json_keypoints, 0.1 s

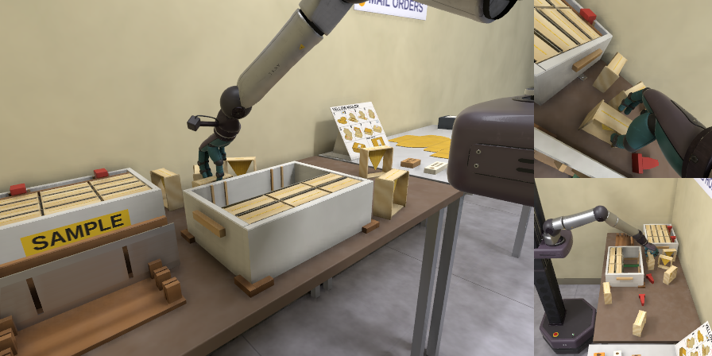R 756 109 894, 3 0 -100, 100 3 3, 47, tips 15 16 125, 24 78 126, 6 78 125, -10 40 66, -22 39 60. Base. Camera 20 496 1145, 75 -59 -31, -63 -78 -5
{"arm": {"points": [751.8, 109.3, 1013.6, 722.4, 108.1, 892.6, 789.2, 110.1, 894.8], "thumb": [15.4, 15.8, 124.5], "index": [23.6, 77.6, 125.7], "middle": [6.2, 77.7, 125.3], "ring": [-10.0, 39.9, 66.1], "little": [-21.7, 39.0, 59.9]}, "base": [0.0, 0.0, 0.000]}

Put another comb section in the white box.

{"arm": {"points": [751.9, 109.3, 1013.7, 727.6, 108.2, 892.8, 784.1, 110.0, 894.7], "thumb": [15.4, 20.8, 124.5], "index": [23.6, 71.6, 125.7], "middle": [6.2, 72.7, 125.3], "ring": [-10.0, 39.5, 66.4], "little": [-21.5, 39.1, 60.8]}, "base": [0.1, -0.1, 0.000]}
